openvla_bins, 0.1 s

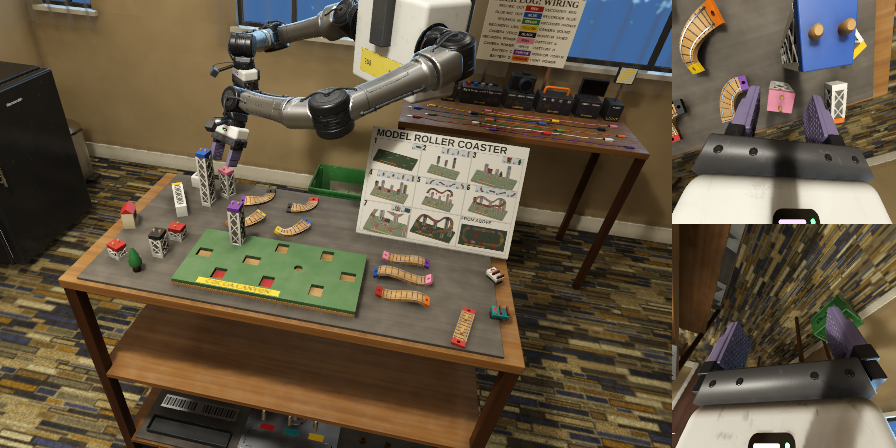R -307 -432 1552, -6 81 58, -56 -51 65, 94. L -328 -191 1334, -30 92 26, -80 -39 46, 54. Base. Camera 782, 6 -81 -58

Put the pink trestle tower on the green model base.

128 128 128 128 128 128 255 128 133 131 128 128 128 148 128 128 128
